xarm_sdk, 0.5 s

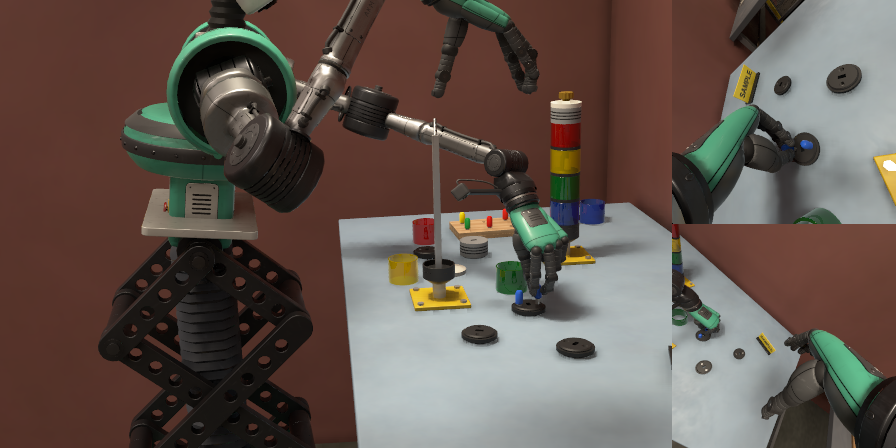R 379 -400 425, 0 0 -100, 100 0 0, 96, tips 15 -12 123, 21 106 124, 4 106 125, -13 107 122, -28 104 102. L 537 -172 46, 9 4 -100, -18 98 2, 3, tips 16 -35 125, 23 -51 125, 6 -56 125, -10 -43 56, -22 -41 51. Base. Camera 41 -1572 580, 11 96 -27, 99 -13 -6
right.set_servo_cartesian([379.2, -400.1, 425.2, -180.0, 0.0, 90.0])
right.set_gripper_position(850)
right.move_thumb(14.9, -12.1, 123.1)
right.move_index(21.1, 105.7, 124.2)
right.move_middle(4.0, 106.3, 125.3)
right.move_ring(-12.5, 106.7, 121.6)
right.move_little(-28.2, 104.4, 102.2)
left.set_servo_cartesian([537.1, -172.3, 45.7, 178.7, 5.2, -169.7])
left.set_gripper_position(29)
left.move_thumb(15.6, -35.3, 124.6)
left.move_index(23.3, -50.7, 125.3)
left.move_middle(5.8, -56.4, 125.3)
left.move_ring(-10.0, -42.9, 56.2)
left.move_little(-21.7, -41.4, 51.2)
base.move(0.0, 0.0, 0.0)

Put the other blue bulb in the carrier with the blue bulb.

right.set_servo_cartesian([379.2, -399.9, 425.3, -179.9, 0.0, 90.1])
right.move_thumb(14.9, -12.0, 123.1)
right.move_index(21.1, 105.6, 124.3)
right.move_ring(-12.6, 106.7, 121.6)
left.set_servo_cartesian([537.3, -172.4, 42.8, 178.7, 5.3, -169.7])
left.set_gripper_position(0)
left.move_thumb(14.8, -43.7, 122.2)
left.move_index(22.6, -48.9, 124.3)
left.move_middle(5.7, -49.8, 122.3)
left.move_ring(-10.1, -43.1, 56.4)
left.move_little(-21.3, -41.4, 51.2)
